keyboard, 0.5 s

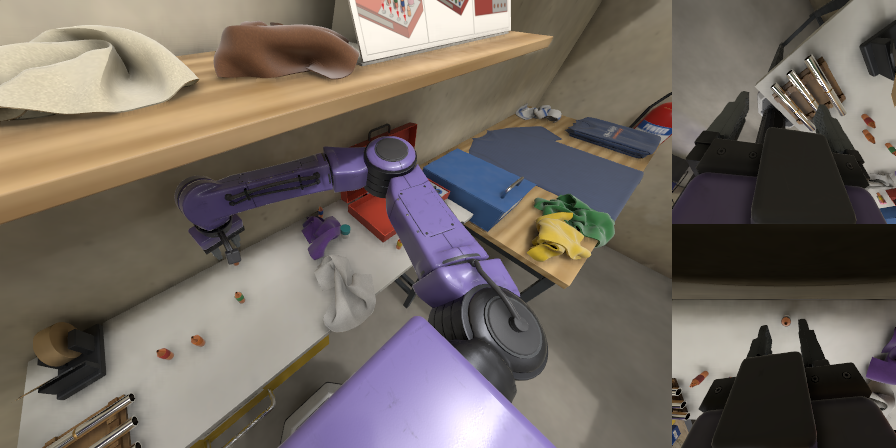R -280 465 339, -23 95 21, 67 0 74, 40. L -465 432 -101, 1 100 0, 21 0 98, 94. Base. Head -38 48. Camera 553, 0 74 67, 100 0 0

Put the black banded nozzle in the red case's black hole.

R> a4 f26 w6 x6
